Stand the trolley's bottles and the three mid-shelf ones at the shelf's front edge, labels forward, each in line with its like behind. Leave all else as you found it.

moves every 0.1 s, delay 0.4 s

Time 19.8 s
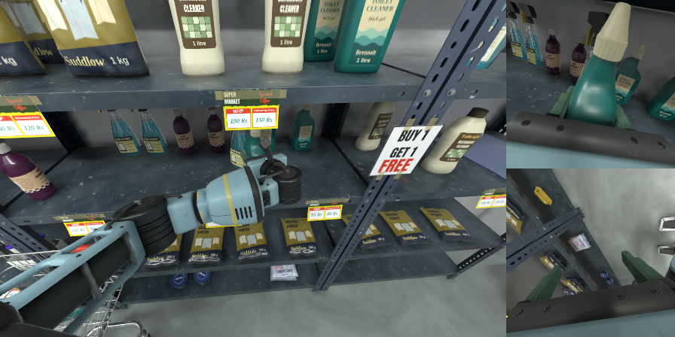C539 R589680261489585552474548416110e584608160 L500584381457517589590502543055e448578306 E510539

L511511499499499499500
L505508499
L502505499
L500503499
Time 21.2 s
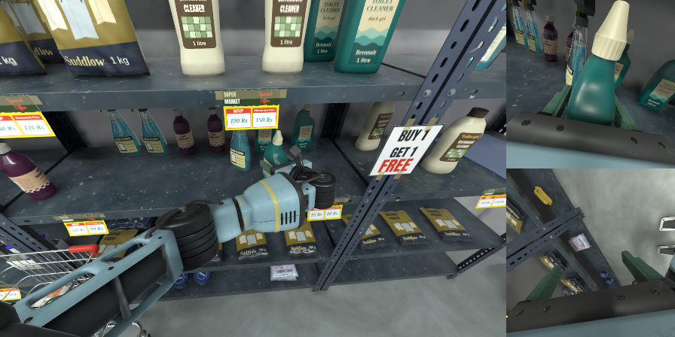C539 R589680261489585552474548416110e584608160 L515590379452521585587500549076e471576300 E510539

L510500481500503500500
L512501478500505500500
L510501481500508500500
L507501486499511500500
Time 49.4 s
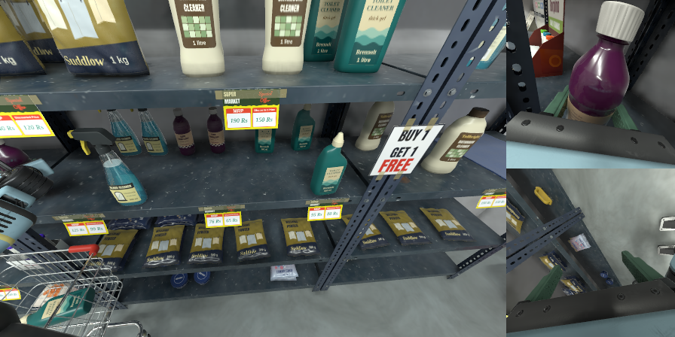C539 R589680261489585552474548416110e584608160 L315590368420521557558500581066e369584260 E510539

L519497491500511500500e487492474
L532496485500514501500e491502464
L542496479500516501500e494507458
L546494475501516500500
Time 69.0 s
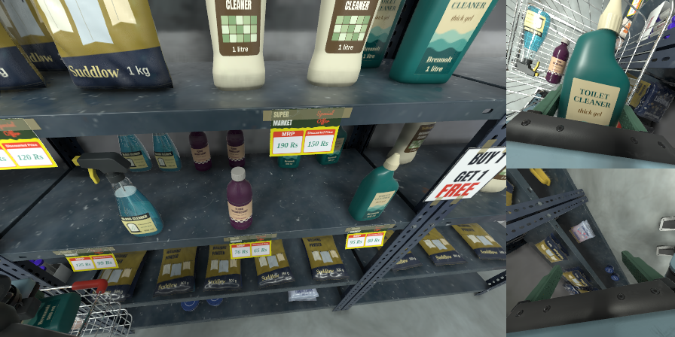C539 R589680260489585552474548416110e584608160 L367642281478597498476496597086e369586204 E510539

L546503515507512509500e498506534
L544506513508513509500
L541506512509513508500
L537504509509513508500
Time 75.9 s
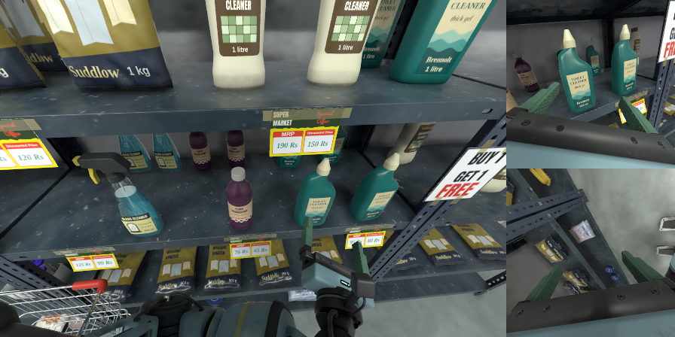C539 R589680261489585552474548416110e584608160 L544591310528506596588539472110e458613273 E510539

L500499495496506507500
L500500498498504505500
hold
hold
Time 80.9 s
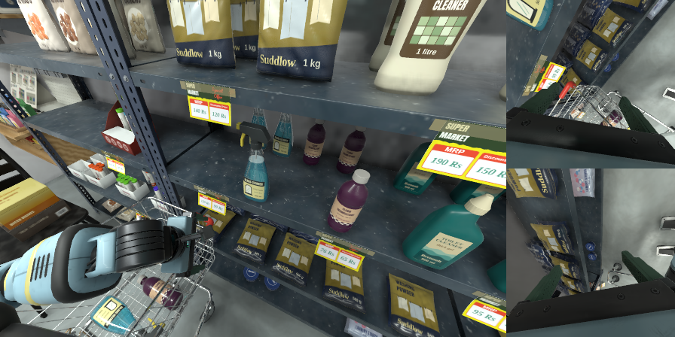C539 R589680261489585552474548416110e584608160 L463619320520585549500550413110e378586273 E510539

L453527485493504511500
L454526485494504510500
L454527484494504510500
L455528484494504510500
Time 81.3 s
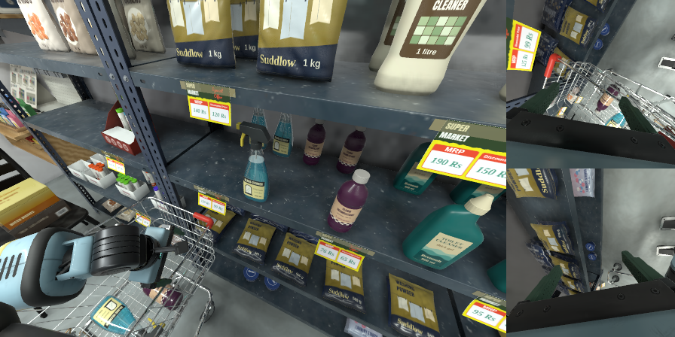C539 R589680261489585552474548416110e584608160 L442630315507592538487539409110e367575265 E510539

L456529484494504510500
L456529484494504510500
L458530484494504510500
L459533484494503510500
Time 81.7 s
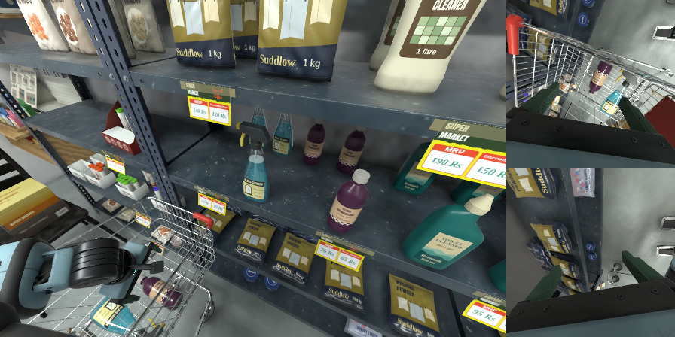C539 R589680261489585552474548416110e584608160 L421641309495595529476527407110e360565258 E510539

L463537485494503509500
L468540487495503508500
L475544490496503507500
L483545493497502505500e509526504
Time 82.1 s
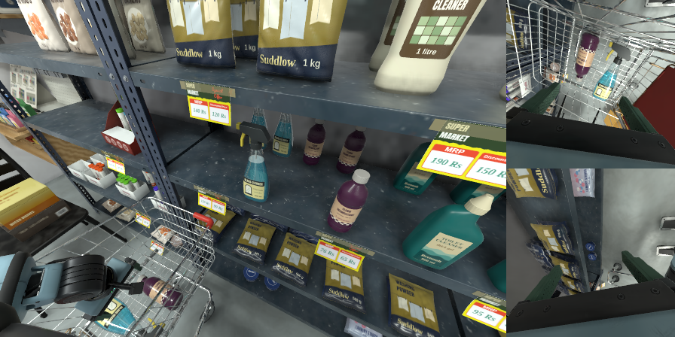C539 R589680261489585552474548416110e584608160 L403654302482596521467515407110e358561254 E510539

L490541496499501503500
L495534499500500502500
L498526498
L500518499
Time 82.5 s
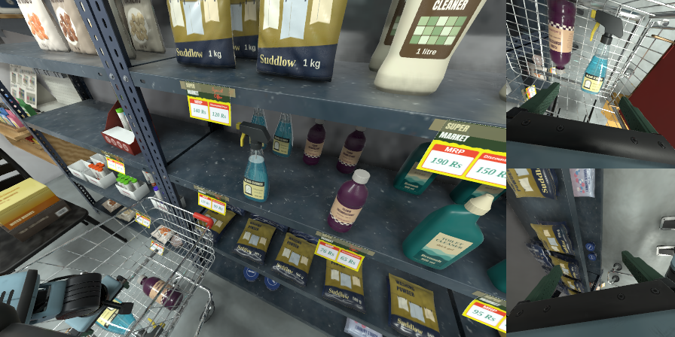C539 R589680261489585552474548416110e584608160 L388671297471595515462503408110e359567253 E510539

L501508500
L500502500
hold
hold
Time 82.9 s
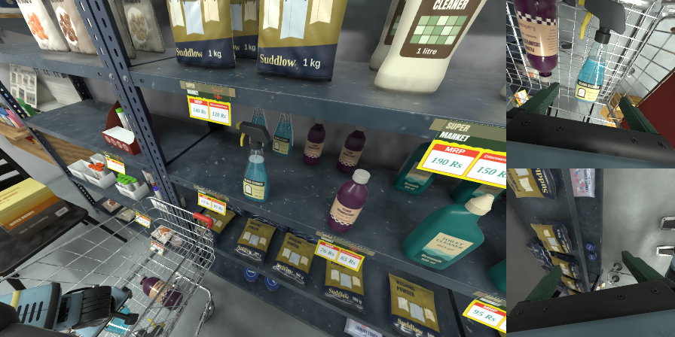C539 R589680261489585552474548416110e584608160 L385686295468594514461500408110e364577254 E510539

L497507502
L493514503
L489520504500501500500
L486522505
L488521504
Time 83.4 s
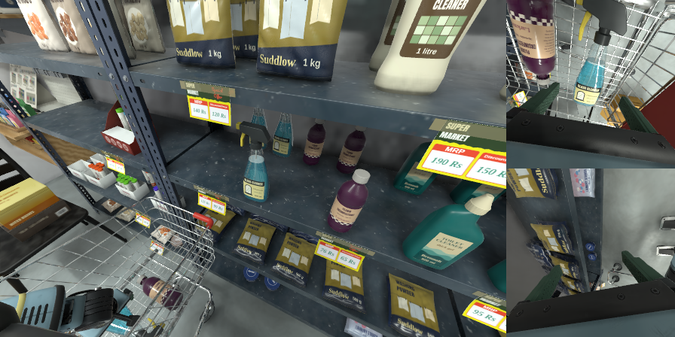C539 R589680261489585552474548416110e584608160 L385688295468594514461500408110e364579254 E510539

L490517503
L493515502
L494515502
L495515502
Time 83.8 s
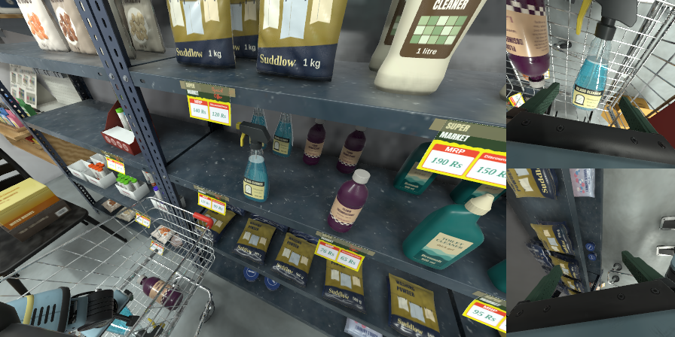C539 R589680261489585552474548416110e584608160 L381696297469594514460500408110e367584254 E510539

L495515503
L496515503
L496515502
L495513502
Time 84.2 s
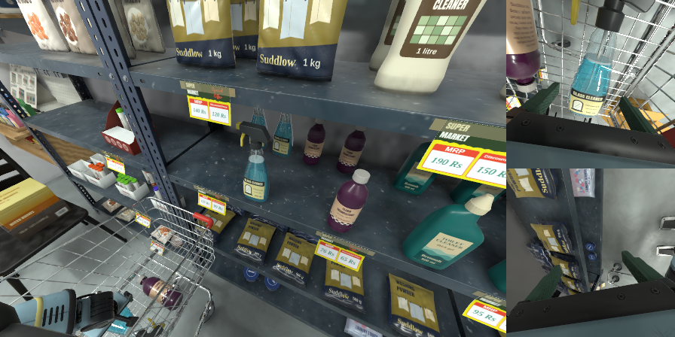C539 R589680261489585552474548416110e584608160 L377703298469594514460500408110e370588255 E510539

L496511502
L498506501
hold
hold
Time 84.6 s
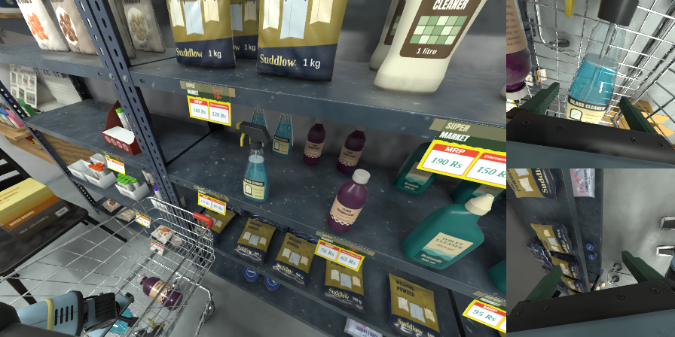C539 R589680261489585552474548416110e584608160 L375710299469594514460500408110e374593255 E510539

L499500500500500500460
L499500500500500500460
L500500500500500500460
L500500500500500500466
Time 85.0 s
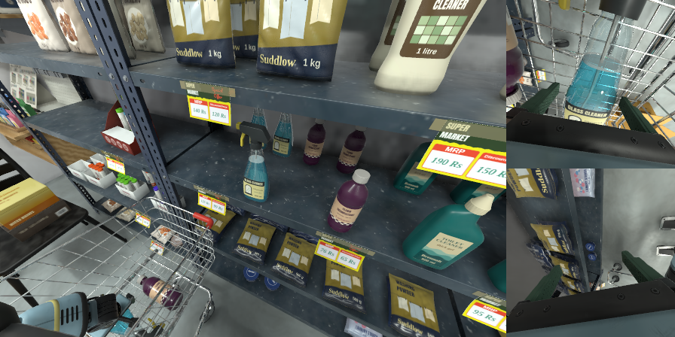C539 R589680261489585552474548416110e584608160 L374713299469594514460500408110e376595256 E510539

hold
hold
L500499500
L500494500
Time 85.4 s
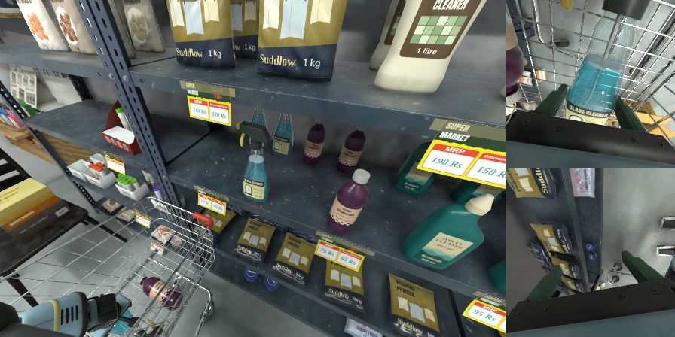C539 R589680261489585552474548416110e584608160 L374713299469594514460500408081e375595256 E510539

L500487500
L499478501
L500470500
L500466500
L500467500
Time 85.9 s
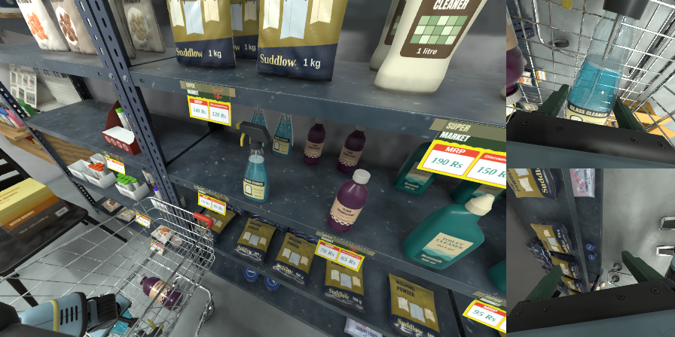C539 R589680260489585552474548416110e584608160 L374712299469594514460500408078e375594256 E510539

L500473500
L500481500
L500490500
hold
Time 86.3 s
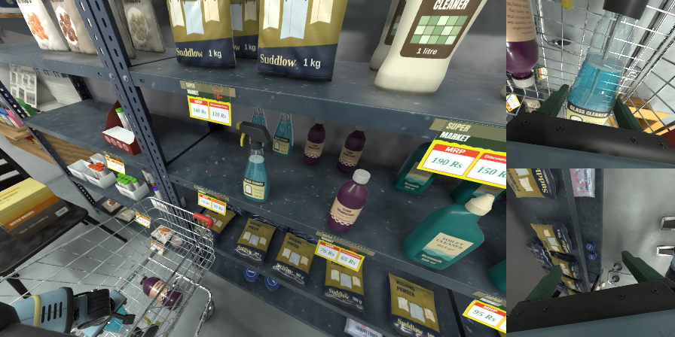C539 R589680261489585552474548416110e584608160 L374701299469594514460500408078e369586255 E510539

hold
L501491501
L501481501
L500470501
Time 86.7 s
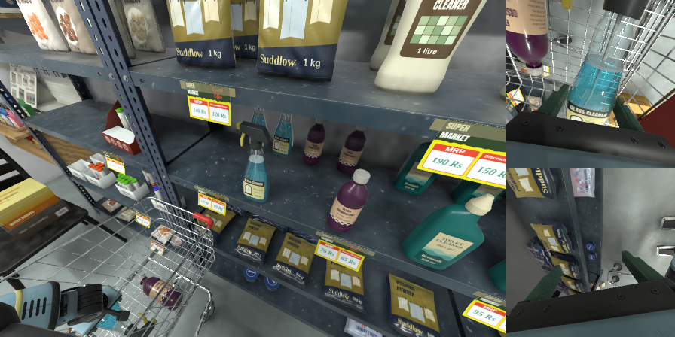C539 R589680261489585552474548416110e584608160 L374693299469594514460500408078e365580254 E510539

L501463501500500500500
L504454504501499498500
L507448506501497497500
L511446510501496495500
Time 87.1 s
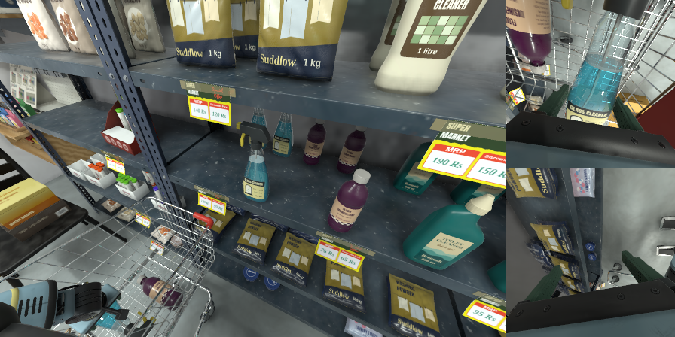C539 R589680261489585552474548416110e584608160 L375689299469594514460500408078e363577254 E510539

L516448514502494493500
L521452519503491491500
L526456524504490488500
L529461527505489487500
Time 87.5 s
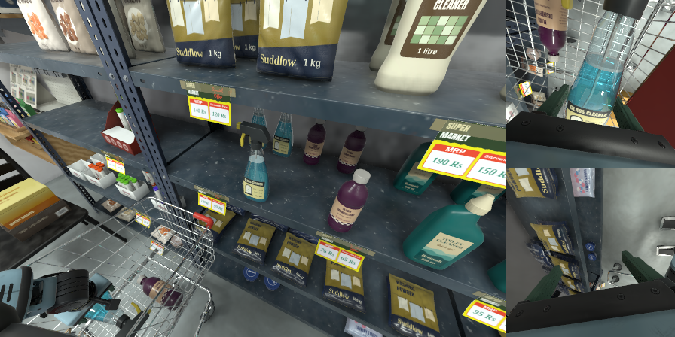C539 R589680261489585552474548416110e584608160 L376671301471595514462502408078e358563253 E510539

L530463529505488486500
L530466529504488486500
L530467529505488486500
L531468529505488486500
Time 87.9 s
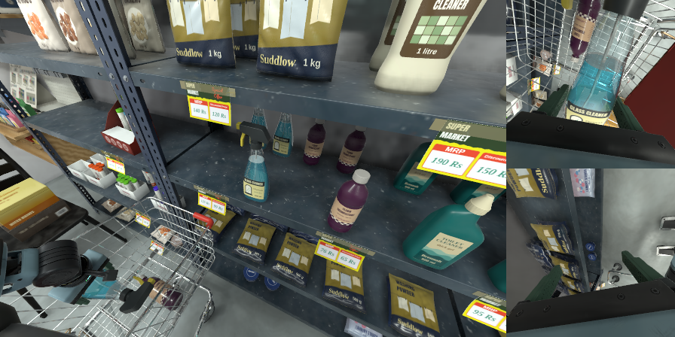C539 R589680261489585552474548416110e584608160 L385651308483597515474510404078e356551252 E510539

L531468529505488487500
L531468530505488487500
L532468530506487487500
L533468530506487487500
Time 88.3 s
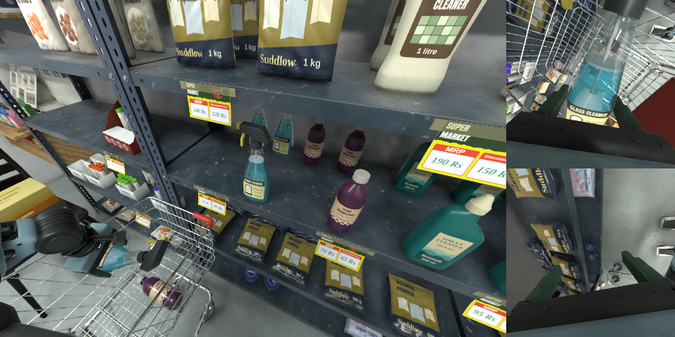C539 R589680260489585552474548416110e584608160 L398637320500598520495520402078e356550253 E510539

L535469530505487488500e509514518
L536470530505486488500
L536470529506486489500
L537472528505486488500
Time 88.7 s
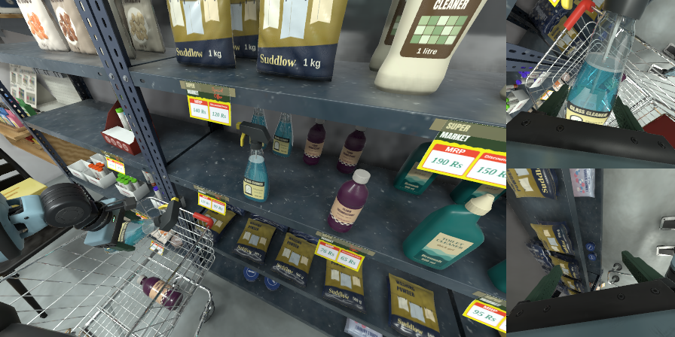C539 R589680260489585552474548416110e584608160 L412623333515594529518526405078e358554257 E510539

L537473527505487488500
L538476526506487487500
L538477525506488486500
L536480523506489486500
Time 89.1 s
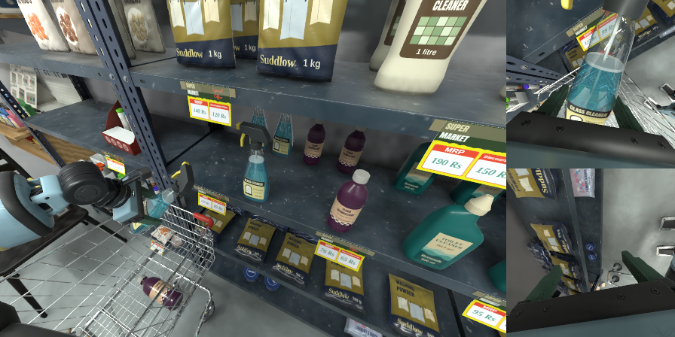C539 R589680261489585552474548416110e584608160 L427611346524588541542528414078e363562266 E510539

L535482522506489486500
L534484520507490485500
L533485519508491485500
L532488517508491485500
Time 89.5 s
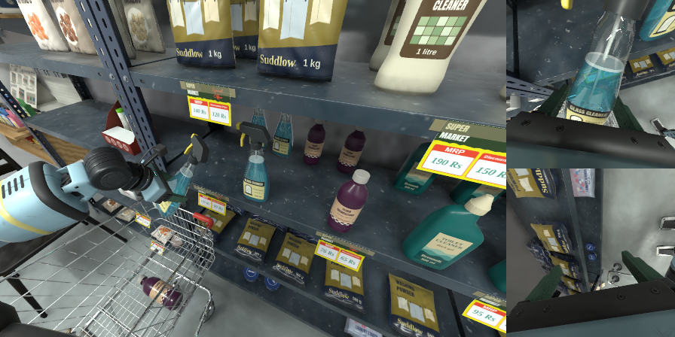C539 R589680261489585552474548416110e584608160 L443602358532579553563524426078e371571276 E510539

L530490516508491486500
L526492514508492487500
L523494512509494488500e519519502
L519497510508495490500e517519500
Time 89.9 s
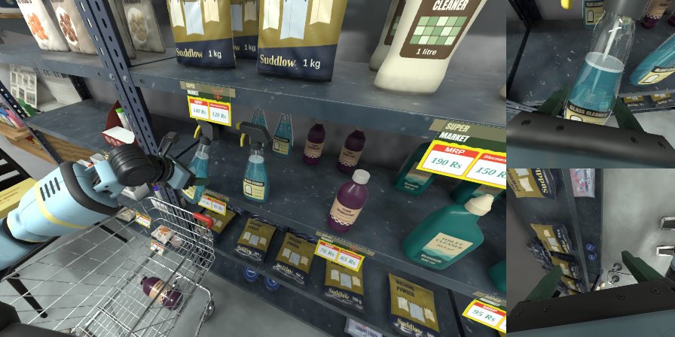C539 R589680261489585552474548416110e584608160 L458595367538565565578515439078e381579282 E510539

L515499508507495492500e516518498
L512502506507496493500
L510504504506497495500
L506508502504498497500
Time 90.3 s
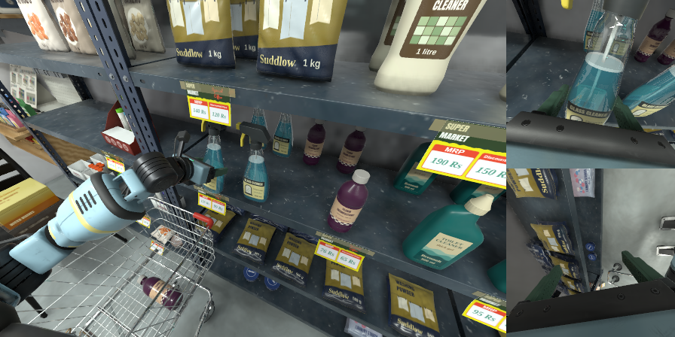C539 R589680261489585552474548416110e584608160 L470592374541549577587505450078e390588284 E510539

L503508500503499498500
hold
L500501499
hold
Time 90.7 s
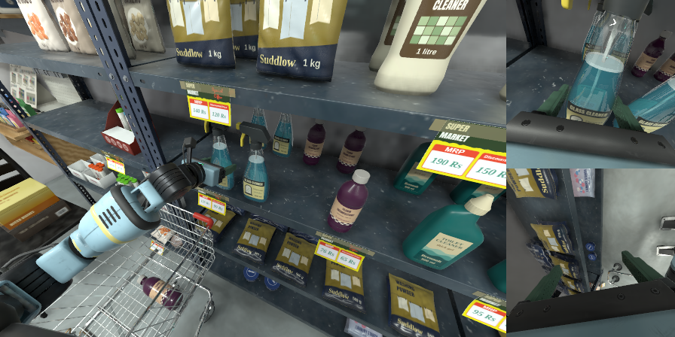C539 R589680261489585552474548416110e584608160 L475593377541537584590501456078e397595283 E510539

hold
hold
L500500500
L500501500
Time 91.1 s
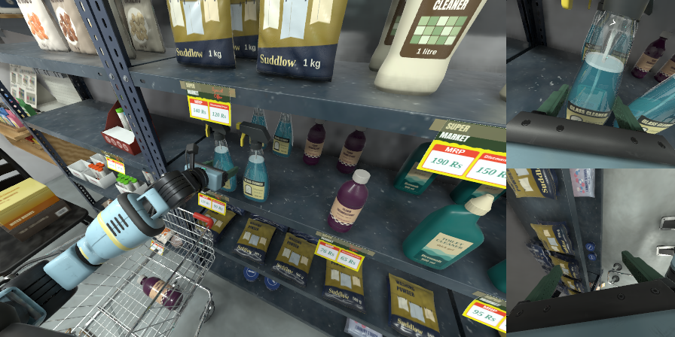C539 R589680261489585552474548416110e584608160 L476596377540534585590500457078e398598281 E510539

L500502499
L500503499
L500499500
hold
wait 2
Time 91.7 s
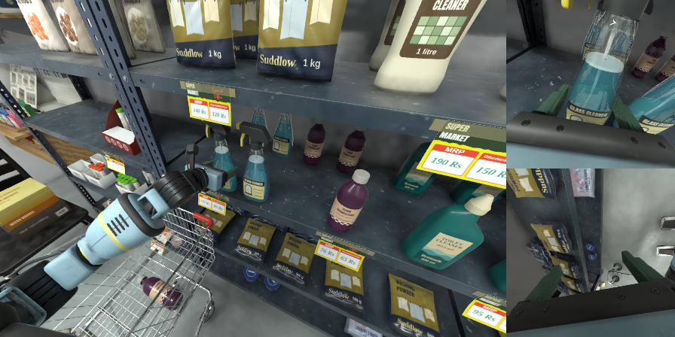C539 R589680261489585552474548416110e584608160 L476596377540534585590500457078e398598281 E510539

hold
hold
L500500500500500500525
hold
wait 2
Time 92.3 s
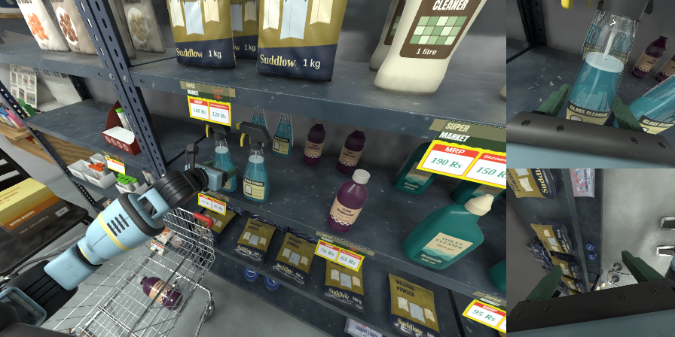C539 R589680261489585552474548416110e584608160 L476596377540534585590500457078e398598281 E510539

L500500499
L498500494
L494500488
L490501480499502501500
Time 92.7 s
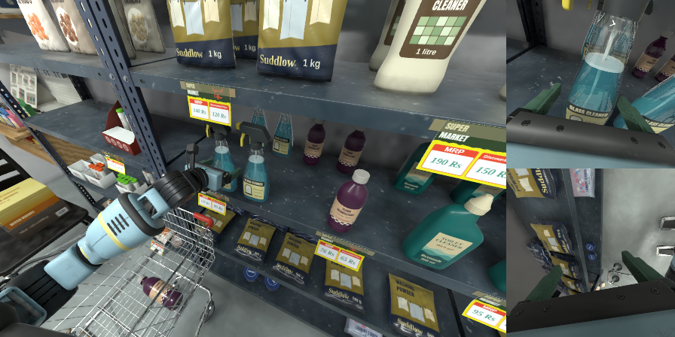C539 R589680261489585552474548416110e584608160 L476596377540534585590501457103e398598282 E510539

L486502474499503503500
L484504473498505506500
L485508475497508509500
L485512478497510511500
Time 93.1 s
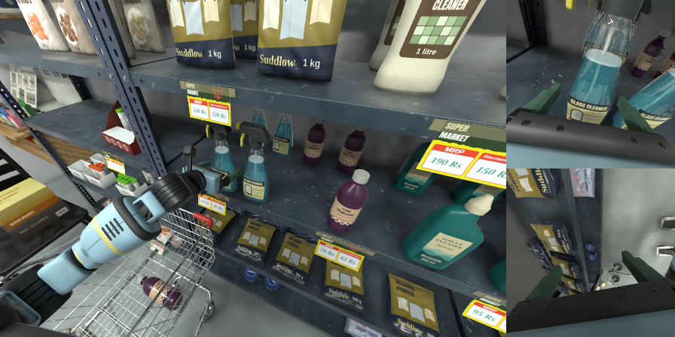C539 R589680261489585552474548416110e584608160 L475596374541534585590501457103e397598280 E510539

L484516479496511512497
L482517480496511513500
L481518481496512513500
L481520481496512513500
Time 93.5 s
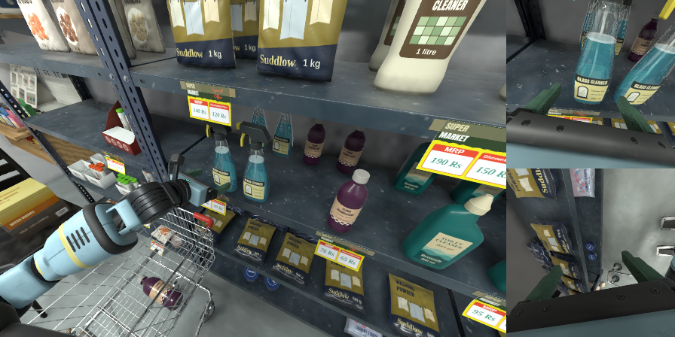C539 R589680261489585552474548416110e584608160 L468598363544541580585508448103e385593274 E510539

L481520481496512513500
L480521481495512514500
L479522481495512514500
L478524480495512513500
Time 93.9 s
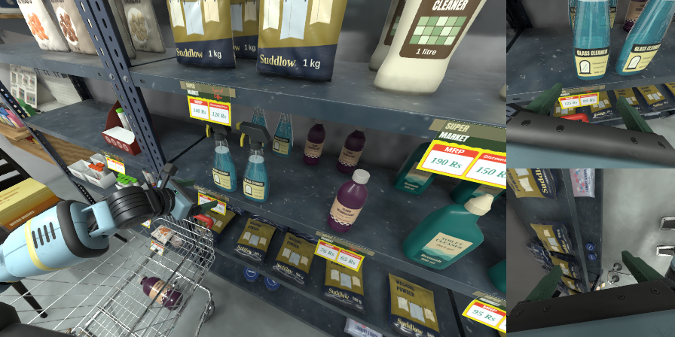C539 R589680261489585552474548416110e584608160 L460606354548555569572520434100e374582270 E510539

L478524481495511513500
L478526481495511514500
L478527481495512514500
L478528482495512513500
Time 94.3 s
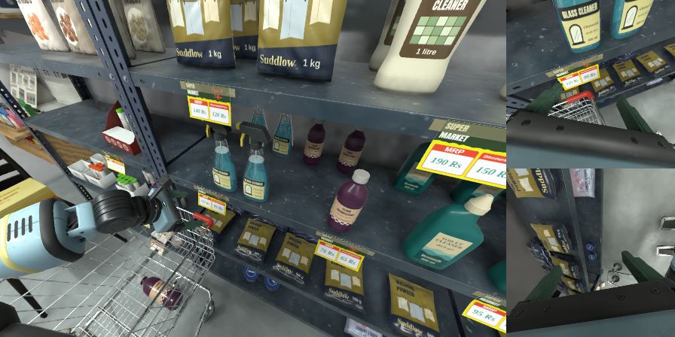C539 R589680261489585552474548416110e584608160 L451615346546569556554528421100e367572267 E510539

L479528483495511513500
L479529483495511514500
L479528484495511514500
L480528485495511514500
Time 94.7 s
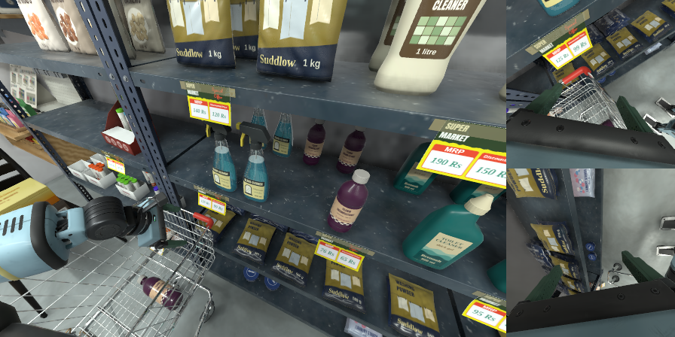C539 R589680261489585552474548416110e584608160 L442626338540581543534531411100e363567264 E510539

L480528486495512513500
L481527487495512513500
L481526487495511514500
L482525488495511514500
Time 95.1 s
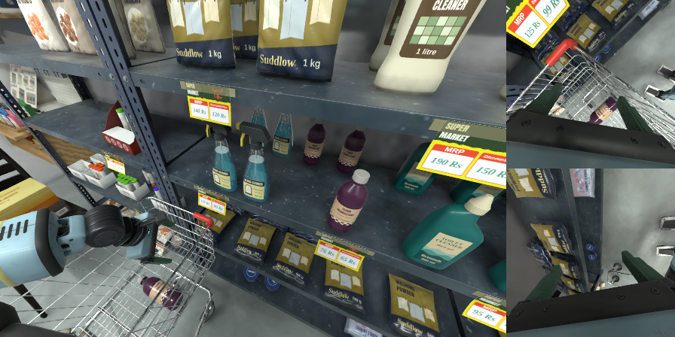C539 R589680261489585552474548416110e584608160 L432638331529591531512528405100e363566263 E510539

L482525488495512513500
L483525489496512513500
L484526489496512513500
L486527491496510512500
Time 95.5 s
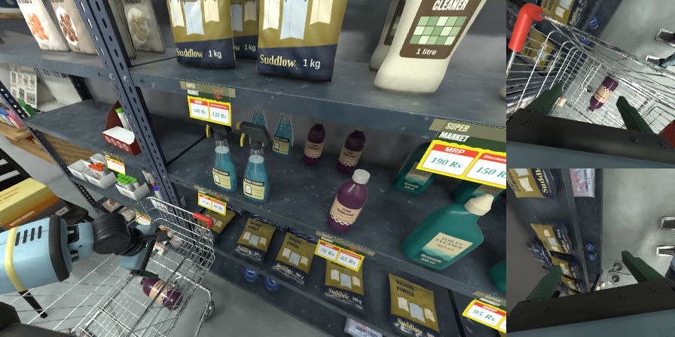C539 R589680261489585552474548416110e584608160 L424650325514597520490521403100e364569264 E510539

L488528493496509511500
L491534494496508510500e513517509
L493540496497506508500
L496540498499504505500
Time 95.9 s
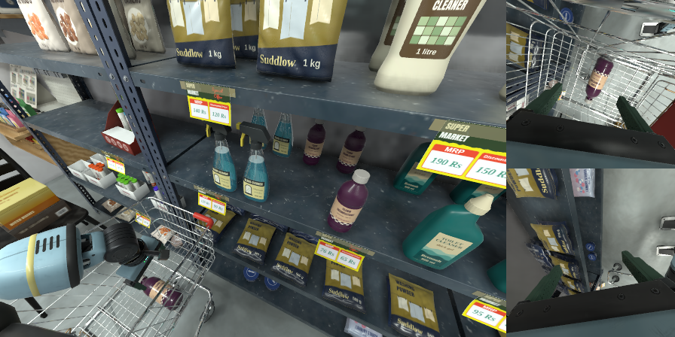C539 R589680261489585552474548416110e584608160 L417661320498599512470511405100e367573266 E510539

L498536498499502502500
L500527499
L500519499
L500510500
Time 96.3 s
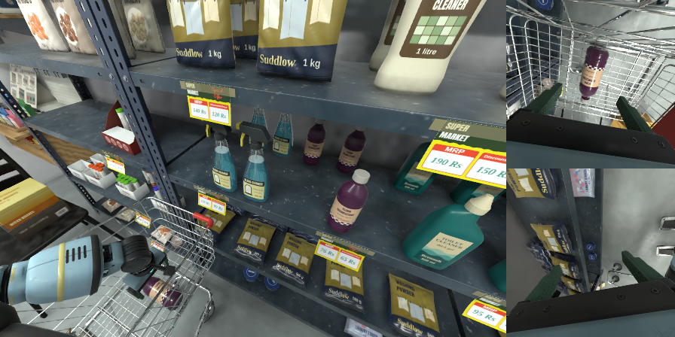C539 R589680261489585552474548416110e584608160 L413676318486599507459501409100e372581269 E510539

L500504500
hold
L500500500
hold
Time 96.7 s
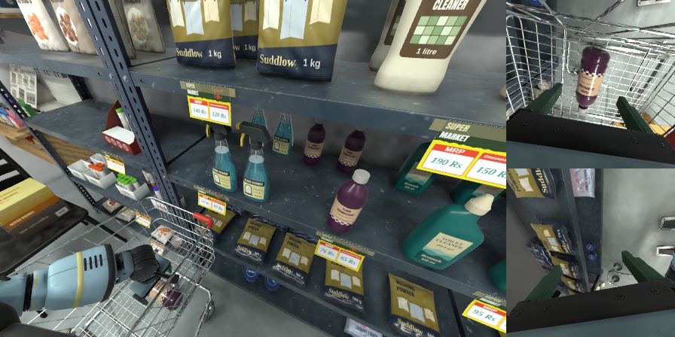C539 R589680261489585552474548416110e584608160 L413687317485599506458500409100e377587270 E510539

L498506501
L496513502
L494521503500500501500
L491526505501499501500
L491526504
